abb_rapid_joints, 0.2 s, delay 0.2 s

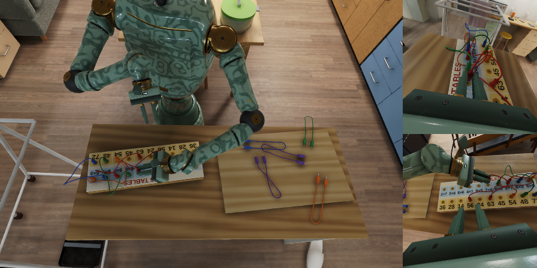R joints 72 8 -71 128 83 -127 -72, 386 72 1077, 54 38 -75, 58 -81 1, 25. L joints 62 43 -71 90 -82 40 -61, 557 90 962, 30 -82 -49, -94 -35 -1, 12. Torso joints 354. Base. Camera 763 375 1849, -45 -12 -89, -33 94 4
T_ROB_R: MoveAbsJ [71.6,8.2,-71.0,127.5,82.7,-127.2,-72.2], vmax, fine, tool0;
T_ROB_R: g_MoveTo 24.6;
T_ROB_L: MoveAbsJ [62.0,43.4,-70.9,89.8,-81.9,40.1,-61.5], vmax, fine, tool0;
T_ROB_L: g_MoveTo 12.2;
Set_torso [353.9];
Set_base [0.0,0.0,0.0];

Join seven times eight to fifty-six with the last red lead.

T_ROB_L: MoveAbsJ [61.3,42.9,-70.8,89.0,-81.5,40.0,-62.2], vmax, fine, tool0;
T_ROB_L: g_MoveTo 0.3;
